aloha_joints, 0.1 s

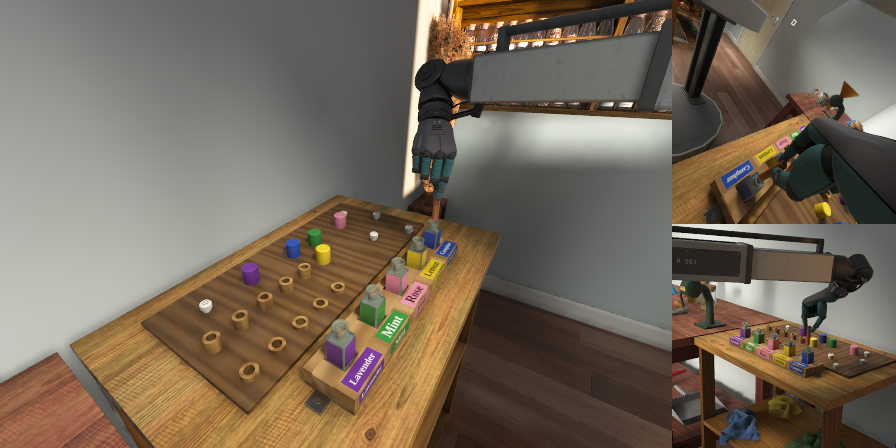R joints 23 86 211 33 -114 -128, 626 -150 146, -3 10 -99, -35 93 10, 0, tips 17 42 121, 16 64 122, 7 32 71, -8 28 65, -17 31 56. Torso joints 684. Camera 498 428 367, 47 -75 -46, -85 -52 -2
[0.400, 1.498, 0.211, 0.577, -1.991, -2.227, 0.00, 0.017, 0.042, 0.121, 0.016, 0.064, 0.122, 0.007, 0.032, 0.071, -0.008, 0.028, 0.065, -0.017, 0.031, 0.056, 0.684]

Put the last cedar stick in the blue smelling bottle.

[0.403, 1.486, 0.212, 0.577, -1.985, -2.234, 0.00, 0.018, 0.051, 0.118, 0.017, 0.055, 0.121, 0.007, 0.032, 0.070, -0.008, 0.028, 0.064, -0.016, 0.030, 0.057, 0.684]
